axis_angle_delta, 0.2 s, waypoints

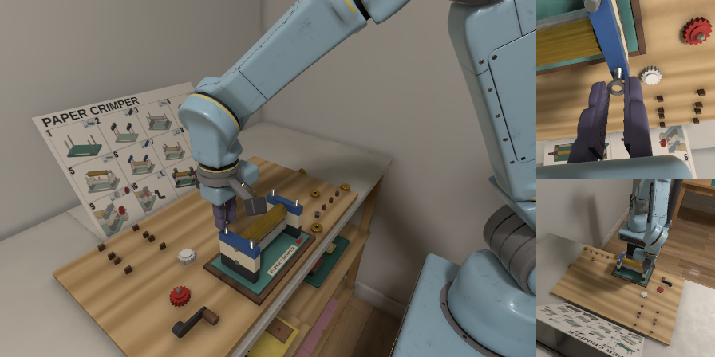R 498 205 948, 0 0 -100, 0 100 0, 15. Camera 207 479 1277, 50 -69 -52, -81 -59 2

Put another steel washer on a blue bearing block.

position: 0.0 0.0 -0.8; rotation: 0.03 -0.04 1.00 0.2; gripper: 0.0
